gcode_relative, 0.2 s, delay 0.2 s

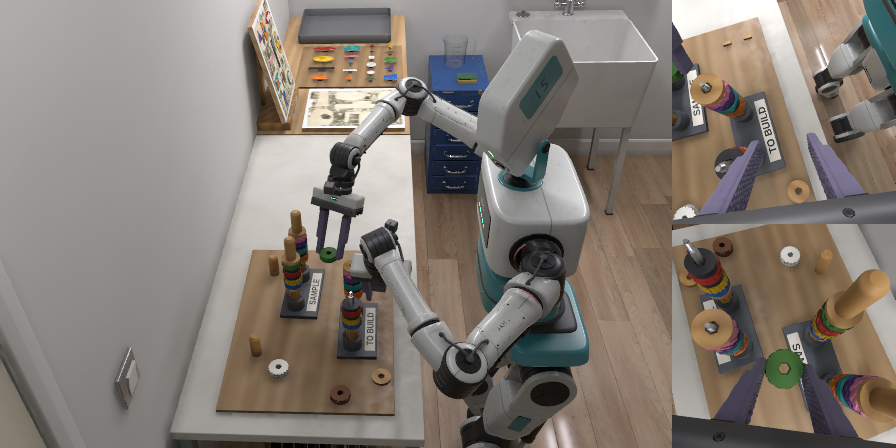R 523 -33 172, 16 33 -93, 89 -45 0, 48. L 381 153 193, -6 -37 -93, -99 16 0, 61. Base. Camera 386 1319 1335, 7 -78 -62, -100 -6 -4

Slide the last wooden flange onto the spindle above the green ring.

T1 G91 G1 X-8.5 Y38.2 Z19.7 A-0.3 B0.3 C3.9 S38.3
T2 G91 G1 X2.6 Y24.0 Z-35.3
